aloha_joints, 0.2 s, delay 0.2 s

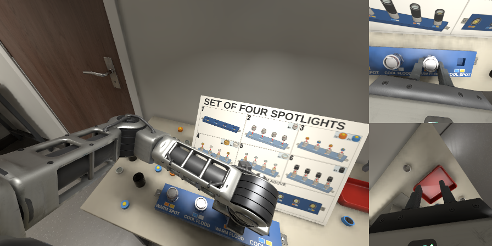R joints 84 60 -96 61 -87 78 -146, 500 -480 94, 1 0 -100, -53 -85 -1, 44. L joints 64 3 -95 112 51 -94 95, 283 -69 51, 20 -5 -98, -23 -97 0, 35. Torso joints 426. Base. Camera 120 23 506, 71 20 -67, 27 -96 0
[1.115, 0.061, -1.664, 1.948, 0.898, -1.643, 1.651, 0.31, 1.461, 1.041, -1.679, 1.072, -1.519, 1.361, -2.550, 0.40, 0.426, 0.000, 0.000, 0.000]

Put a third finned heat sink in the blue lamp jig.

[1.108, 0.069, -1.679, 1.942, 0.885, -1.617, 1.600, 0.24, 1.462, 1.042, -1.679, 1.072, -1.519, 1.362, -2.550, 0.40, 0.426, 0.000, 0.000, 0.000]
